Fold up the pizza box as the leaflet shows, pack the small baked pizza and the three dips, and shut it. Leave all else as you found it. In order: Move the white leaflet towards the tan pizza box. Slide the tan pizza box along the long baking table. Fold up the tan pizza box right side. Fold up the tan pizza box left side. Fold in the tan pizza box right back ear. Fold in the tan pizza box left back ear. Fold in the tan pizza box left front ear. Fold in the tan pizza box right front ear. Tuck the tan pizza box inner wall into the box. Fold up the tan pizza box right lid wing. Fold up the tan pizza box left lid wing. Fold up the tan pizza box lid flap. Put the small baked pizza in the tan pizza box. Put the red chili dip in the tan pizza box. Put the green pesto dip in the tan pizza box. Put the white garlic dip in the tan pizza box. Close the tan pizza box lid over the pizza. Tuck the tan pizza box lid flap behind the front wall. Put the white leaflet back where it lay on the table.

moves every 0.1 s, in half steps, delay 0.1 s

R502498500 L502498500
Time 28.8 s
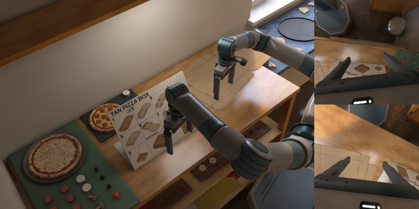C545 R556786553500600500439500421128e609754609 L498767461500600500438500421128e551707394

R502496500 L502494500
R502488500e498492498 L502488502e497490505
R504478501e500482500 L504478501e497480505
R504466501e500468500 L504464501e497466503
R504454501e500458500 L504454499e497456503
R502442500e498448498 L504442499e497448505
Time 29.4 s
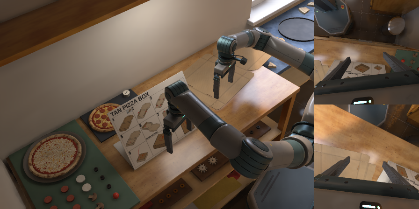C545 R556784553500600500439500421128e609751609 L498765462500600500438500421128e551705394

R502432500e497440497 L502432500e499442506
R502430500e497438497 L502430502e499440506
R504434499e500440498 L502434502e497440507
R504440501e498444498 L504438499e497442505
R502442502e498446498 L504440499e497444503
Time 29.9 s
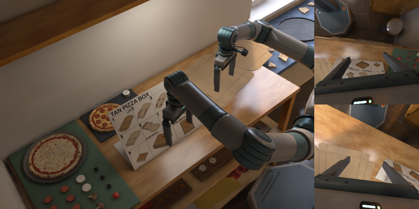C545 R556771553500600500438500421128e609739609 L498753462500600500438500421128e551693395

R502440502e498444498 L504440499e497444503
R502442500e498444498 L502442500e497444503
R504440499e498444498 L502440502e497442505
R504444499e498446500 L502442502e497442505
R504442499e500444500 L504440501e497442505
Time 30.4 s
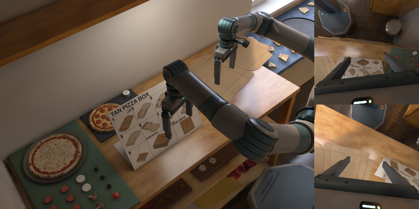C545 R556760553500600500438500421128e609728609 L498741461500600500438500421128e551682395

R502444502e500446500 L504442499e497444503
R502440502e498444498 L504440499e497444503
R502438502e498444498 L504438499e497442505
R504442499e498446498 L504440501e497444505
R504442499e498446498 L504440501e497444505
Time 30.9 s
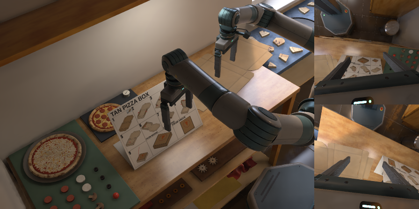C545 R556749553500600500438500421128e609717609 L498730461500600500438500421128e551671395

R504444499e498446498 L502442502e495446505
R502444502e498446498 L502444500e495446503
R502442502e498446498 L502442500e495444503
R502440502e498444500 L504440499e497442503
R504438499e500442498 L504438501e497440505
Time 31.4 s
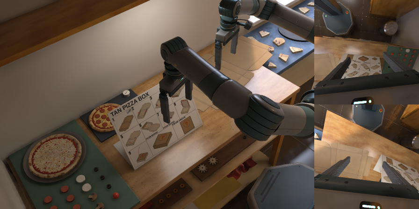C545 R556738553500600500439500421128e609706609 L498719461500600500438500421128e551660395

R504440499e500442498 L504440501e497442505
R504444499e498446500 L504444501e497444505
R504452501e498452500 L504450499e495448503
R504462501e498462502 L504460499e494456501
R504474501 L502474500e494470501
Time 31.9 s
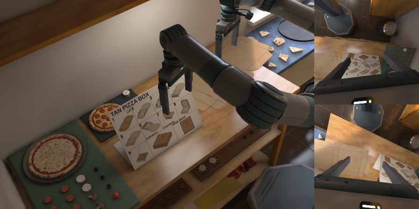C545 R556727553500600500439500421128e609695609 L498708462500600500438500421128e551649395

hold
hold
R502496500 L504494501
hold
hold
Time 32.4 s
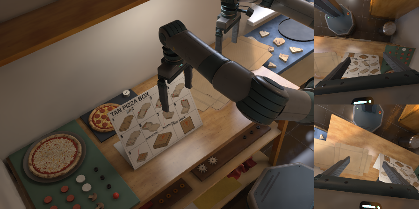C545 R556724553500600500438500421128e609691609 L498705461500600500438500421128e551645394

hold
hold
B500502499
B499509495
B497520490
B496531484
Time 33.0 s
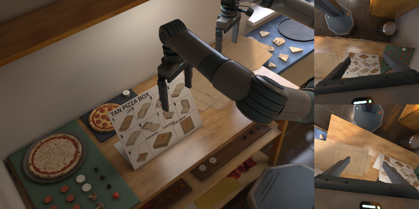C545 R556724553500600500438500421128e609691608 L498705462500600500438500422128e549645394

B496540479
B495548475
B494555471
B494559469
B494560468
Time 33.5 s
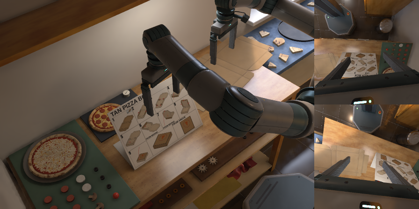C545 R550724542500600500432500427128e607691593 L484705456500600500432500427128e530645385

B494560468
B494558469
B494554471
B495548475
B496540479
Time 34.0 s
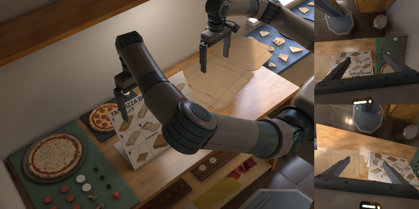C545 R539724529500600500424500435128e603691574 L464705451500600500424500435128e502645375

B497530484
B497519490
B499509495
hold
hold
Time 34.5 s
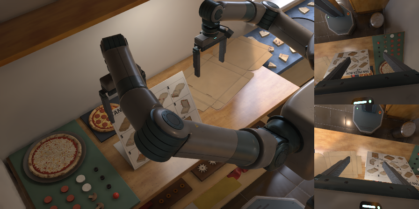C545 R534724523500600500421500439128e601691565 L455705450500600500421500439128e489644372

hold
hold
hold
hold
hold
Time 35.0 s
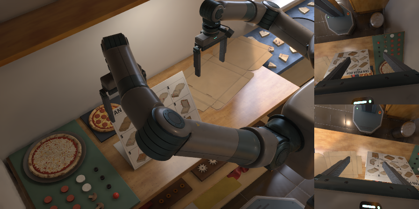C545 R535724523500600500421500439128e600691565 L455705450500600500421500439128e489645372

hold
L504498500 E493506
E471526
E441554
E416576
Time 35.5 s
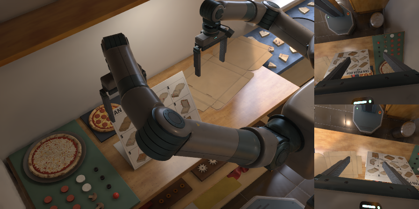C545 R535724524500600500421500439128e600691565 L456705450500600500421500439128e489645372

E409582
E425568
E454542
hold
hold
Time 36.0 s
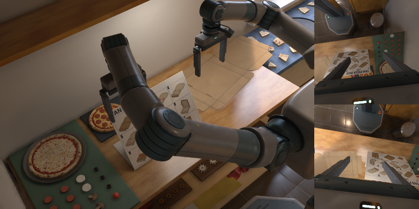C545 R535724524500600500421500439128e600691565 L456705450500600500420500439128e489645372

hold
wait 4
L503498500
L500500503503500502500
L496502505505502504500
L491506508508502506500
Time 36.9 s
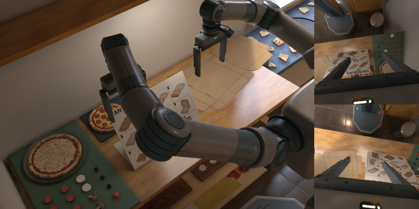C545 R535724523500600500421500439128e600691565 L455705450500600501420500439128e489645372

L489510512510502507500e495508494
L485512516514504508500e496510492
L482514521517504510500e497512488
L478514526519506512500e495518484
L476516529522506514500e492520481
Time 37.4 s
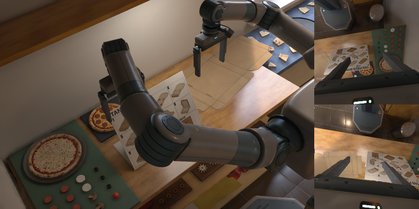C545 R535724523500600500421500439128e600691565 L452708453495599509419501441128e489647369

L474516535525508516500e491524478
L473516540528510519500e492526474
L473514545530512520500e490530473
L475510549533514520500e490534470
L478506556536516522500e488538469
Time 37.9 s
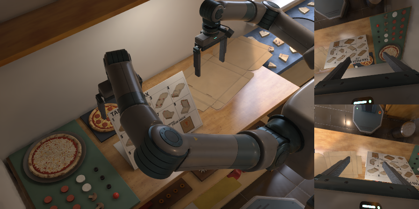C545 R535724523500600500421500439128e600691565 L446712461485595526415501447128e488651364

L481502561539516524500e490542467
L486496565542518524500e490544467
L495488569545522527500e488548466
L503480572547524528500e488550466
L512468574550526530500e488554466
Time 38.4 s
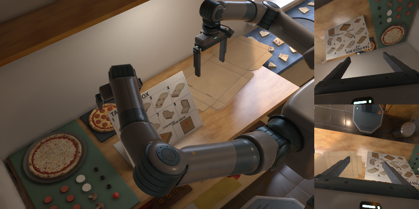C545 R535724523500600500421500439128e600691565 L442712473475581553409500458128e486659357

L515456574553528533500e488558466
L514436568556530539500e491560466
L504414558554532551500e492560464
L493390542552532567500e496556465
L482370524550530580500e499554464
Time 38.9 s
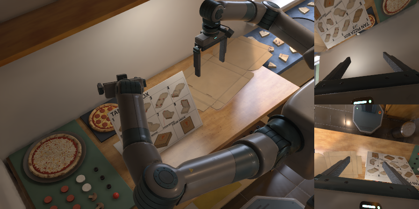C545 R535724523500600500421500439128e600691565 L443701487471550582404486475128e485669350

L481362506544526591500e501552466
L486362492541524596500e502550467
L500368483535522599500e502550471
L518378479533522602500e499552474
L538392476529522604500e497556478
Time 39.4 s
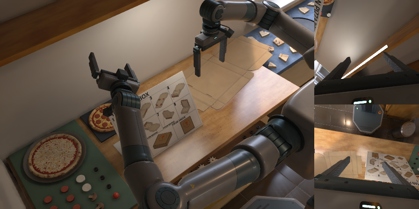C545 R535724523500600500421500439128e600691565 L440675487471506595425437481128e486678343

L559410475525524606500e496552482
L578430473522526607500e494554485
L593452473518528606500e493552490
L606476472516528605500e490556493
L613502473512530604500e490552497
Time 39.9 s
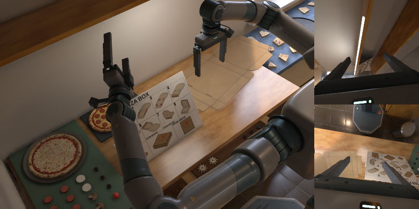C545 R535724523500600500421500439128e600691565 L452660482495477597481405476128e486687339

L616528475510532603500e488550499
L615552474506534602500e486544505
L610576473503534600500e486542509
L603596473501536598500e483542512
L593614470497536598500e483542512
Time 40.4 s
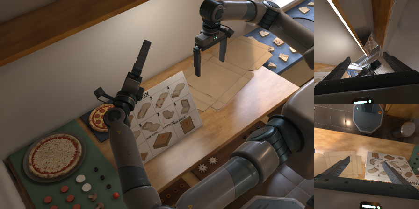C545 R535724523500600500421500439128e600691565 L473667478531481593541414469128e485696338

L581626469493538592500e480538520
L565636467490538590500e479534522
L549644465485538586500e479532522
L533646460485538584500e478530523
L518646456481538578500e478530523
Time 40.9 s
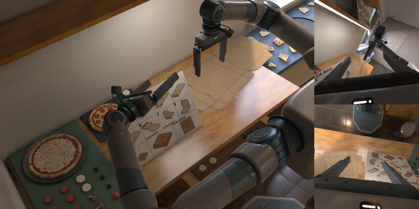C545 R535724523500600500421500439128e600691565 L487693472556514582575450457128e482703340

L503644452479538574500e478528526
L490638450476536572500
L476628449474534568500
L465618446475532564500
L458608446474530558500
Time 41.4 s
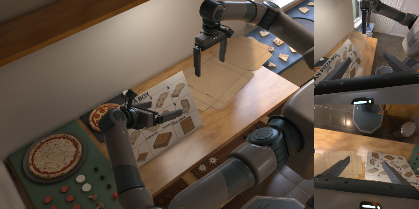C545 R535724523500600500421500439128e600691565 L486721462557553563580483442128e479707343

L452596444472528554500
L448584446473526550500
L445572446472524547500
L444560448473520542500e486506522
L447550450474518538500e488506523
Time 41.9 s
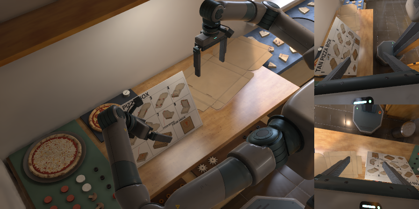C545 R535724523500600500421500439128e600691565 L476739452543580542571498430128e476709347

Re498500499 L449540454475516534500e488500519
L452532457477514530500
L456524462480512527500
L462518467482510521500
L469514472484508518500
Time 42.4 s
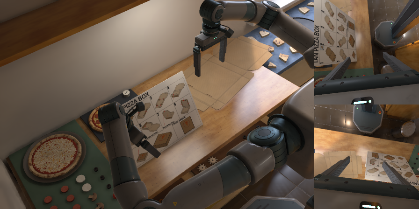C545 R535724523500600500421500439128e600691565 L465747443528593524564501423128e475709350

L475508476486506515500
L482504481490504513500
L490502487
L496500492496502505500
hold
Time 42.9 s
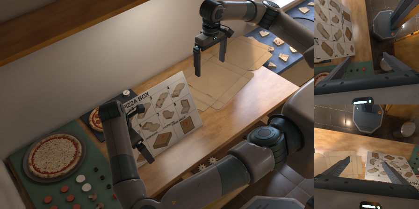C545 R535724523500600500421500439128e600691565 L461749439521596517561500421128e474710352

hold
hold
hold
L503498500
L506496499
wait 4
R500500500
R496502502499498504500
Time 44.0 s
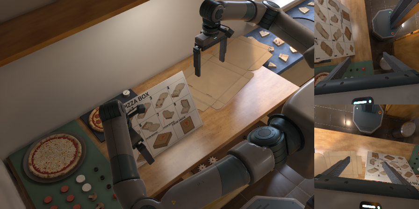C545 R535724523500600500421500439128e600691565 L461749439521597516561500421128e474710352

R486506505501498508500
R478510509499496514500e505510506
R468514513501494518500e513508510
R457518520501490526500e515516514
R446520525504488531500e518520516
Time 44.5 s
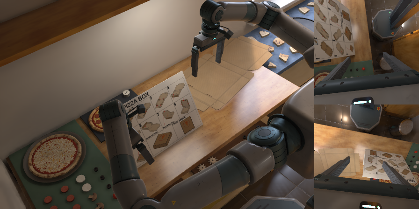C545 R530726525493600500422494437128e601692566 L461749439521597516561500421128e474710352

R437520530505486536500e523526520 L503496500
R430520537509482542500e530526523
R423516542512478547500e534530525
R417510547516474552500e540532527
R414502551521470556500e546532529
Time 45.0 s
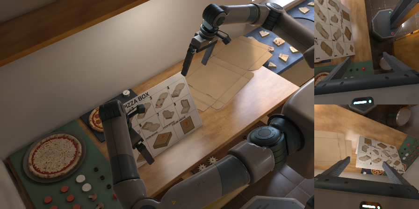C545 R516730532468595502434479428128e606696570 L461748439521597516561500421128e474710352

R416494552527466558500e548536529
R419482551533462562500e553540530
R424474548540460563500e551546529
R432464541546456565500e554548528
R444456531552452564500e560548527 Le498498503
